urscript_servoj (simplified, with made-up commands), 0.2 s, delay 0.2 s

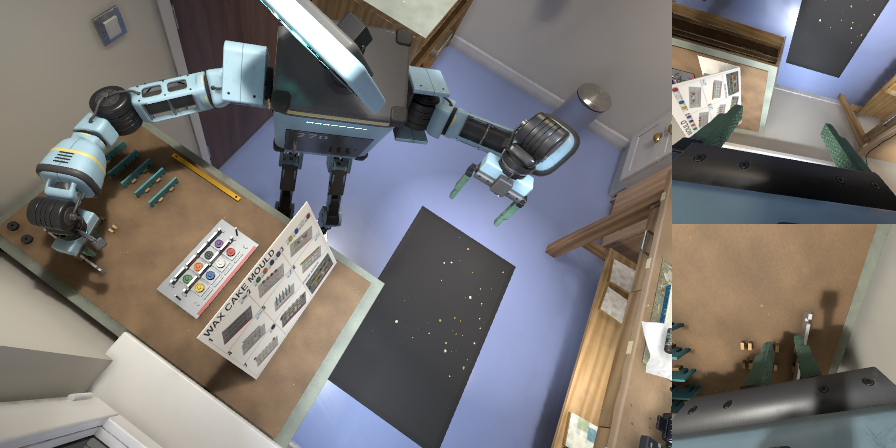R joints 72 75 -47 73 -100 91 -82, 451 -624 939, 2 1 -100, 97 -23 1, 30. L joints 126 62 -54 108 -72 116 -156, 402 325 1279, 29 -17 -94, 51 86 0, 110. Torso joints 453. Base. Camera 783 -131 1974, -40 16 -90, -1 98 18
right: servoj([1.2583, 1.3092, -0.8188, 1.2816, -1.7420, 1.5958, -1.4292])
right: rq_move(186)
left: servoj([2.2046, 1.0815, -0.9368, 1.8933, -1.2484, 2.0170, -2.7226])
left: rq_move(0)
set_torso([0.453])
set_base([0.000, 0.000, 0.0000])

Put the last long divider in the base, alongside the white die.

right: servoj([1.3185, 1.2401, -0.8096, 0.9710, -1.8081, 1.5887, -1.4130])
